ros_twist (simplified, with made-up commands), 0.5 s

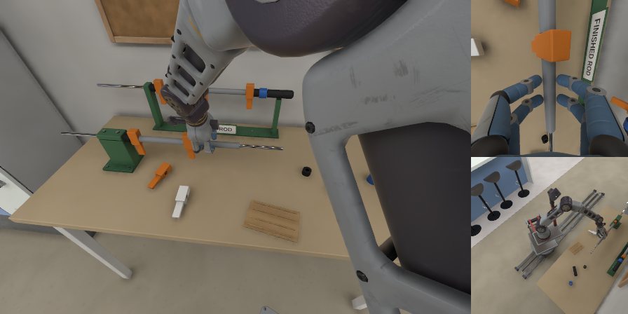R 684 560 146, 40 16 -90, 83 35 43, 22, tips 19 -19 145, 18 19 146, -18 19 145, -18 -19 145. Base. Head 30 44. Camera 292 231 561, 63 35 -69, 49 -87 0

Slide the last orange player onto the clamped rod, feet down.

twist: {linear: {x: -0.033, y: 0.057, z: 0.115}, angular: {x: -0.21, y: -0.01, z: 0.44}}
gripper: {position: 0.042}
thumb: {thumb_x: 0.000, thumb_y: -0.023, thumb_z: 0.002}
index: {index_x: 0.000, index_y: 0.020, index_z: 0.002}
middle: {middle_x: 0.000, middle_y: 0.019, middle_z: 0.002}
ring: {ring_x: 0.000, ring_y: -0.023, ring_z: 0.003}
cmd_vel: {linear: {x: 0.000, y: 0.000}, angular: {z: 0.000}}
head: {pan: 0.00, tilt: 0.00}
